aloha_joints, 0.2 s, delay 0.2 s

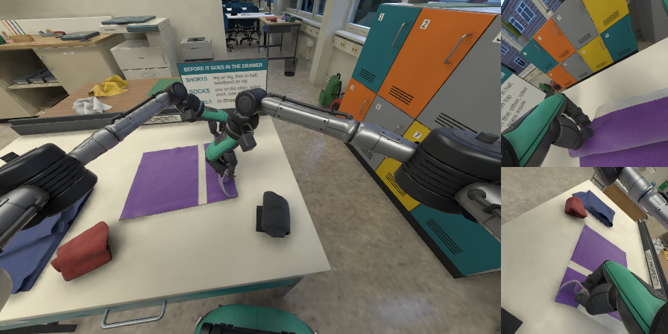R joints 92 11 -82 79 96 -69 -33, 483 114 864, 1 -13 -99, -14 98 -13, 0, tips 19 38 125, 21 52 126, 4 41 122, -13 46 122, -28 49 110. L joints 81 34 -64 58 97 -62 -46, 678 167 845, 4 -7 -100, -51 85 -8, 0, tips 16 -36 124, 21 -52 126, 6 -50 126, -13 -47 122, -28 -49 109. Torso joints 188. Base. Head 6 36. Camera 172 9 1233, 68 8 -73, 10 -100 -2
[1.413, 0.598, -1.113, 1.020, 1.694, -1.077, -0.800, 0.00, 0.016, -0.036, 0.124, 0.021, -0.052, 0.126, 0.006, -0.050, 0.126, -0.013, -0.047, 0.122, -0.028, -0.049, 0.109, 1.600, 0.200, -1.439, 1.386, 1.669, -1.204, -0.580, 0.00, 0.019, 0.038, 0.125, 0.021, 0.052, 0.126, 0.004, 0.041, 0.122, -0.013, 0.046, 0.122, -0.028, 0.049, 0.110, 0.188, 0.000, 0.000, 0.000, 0.099, 0.620]

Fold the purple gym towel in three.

[1.342, 0.660, -1.038, 1.018, 1.784, -1.093, -0.962, 0.00, 0.020, -0.075, 0.104, 0.019, -0.027, 0.114, 0.005, -0.037, 0.119, -0.013, -0.047, 0.122, -0.028, -0.049, 0.109, 1.617, 0.049, -1.482, 1.270, 1.637, -1.234, -0.572, 0.00, 0.020, 0.075, 0.104, 0.019, 0.028, 0.115, 0.005, 0.036, 0.119, -0.013, 0.046, 0.122, -0.028, 0.049, 0.110, 0.188, 0.000, 0.000, 0.000, 0.097, 0.621]
